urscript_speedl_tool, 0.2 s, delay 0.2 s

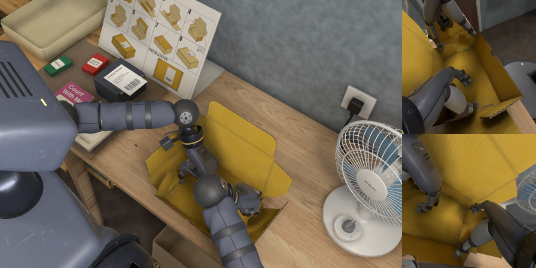R 94 1034 525, 0 99 -14, 75 9 65, 96, tips 15 -12 123, 24 106 124, 6 106 126, -10 40 66, -21 39 59. L -17 1092 632, -31 94 -16, -81 -17 56, 49, tips 15 -14 124, 24 -79 125, 7 -77 124, -10 -40 66, -22 -39 60. Base. Camera 1116, 0 80 60, 100 -1 0

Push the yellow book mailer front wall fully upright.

speedl(in_tool([0.000, 0.000, 0.000, 0.00, 0.00, 0.00]), a=5) # right
rq_move(0) # right
set_thumb([0.000, 0.000, 0.000]) # right
set_index([0.000, 0.000, 0.000]) # right
set_middle([0.003, 0.005, -0.005]) # right
set_ring([0.000, 0.000, 0.000]) # right
set_little([0.000, 0.000, 0.000]) # right
speedl(in_tool([0.014, -0.004, 0.007, 0.11, -0.38, -0.40]), a=5) # left
rq_move(104) # left
set_thumb([0.000, 0.000, 0.000]) # left
set_index([0.000, 0.000, 0.000]) # left
set_middle([-0.002, -0.005, 0.001]) # left
set_ring([0.000, 0.000, 0.000]) # left
set_little([0.000, 0.000, 0.000]) # left
set_base([0.000, 0.000, 0.00])
